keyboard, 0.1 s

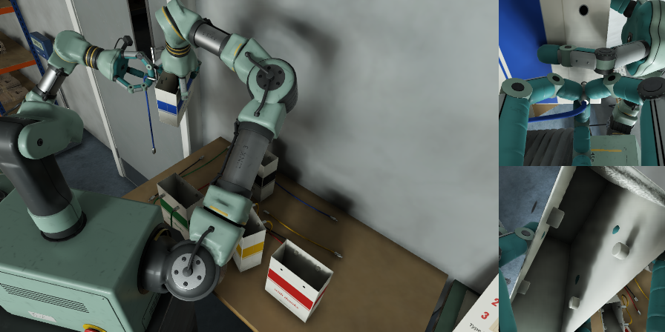R -173 462 841, -11 88 45, 96 22 -18, 75, tips 0 -51 146, 39 21 147, -36 22 146. L -240 437 809, 95 24 -18, 25 -97 4, 6, tips 0 12 132, 8 -4 132, -11 -6 132. Base. Camera 1801, 4 68 73, 100 -6 0

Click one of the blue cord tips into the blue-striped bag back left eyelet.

R> x15 L> d1 f1 s1 x1
